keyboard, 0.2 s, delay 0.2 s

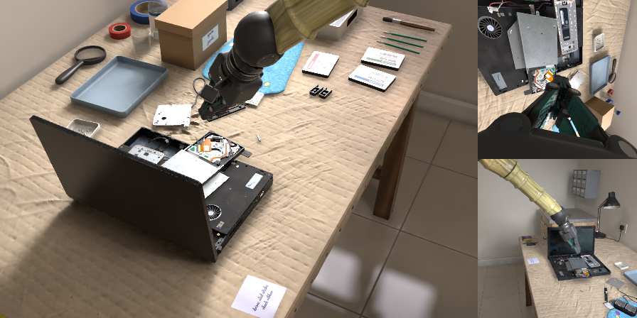R -57 684 920, -37 86 36, -45 -50 74, 0. Camera 860, -1 66 75, 100 1 0

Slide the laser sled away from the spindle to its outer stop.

> a5 f25 w13 k7 e5
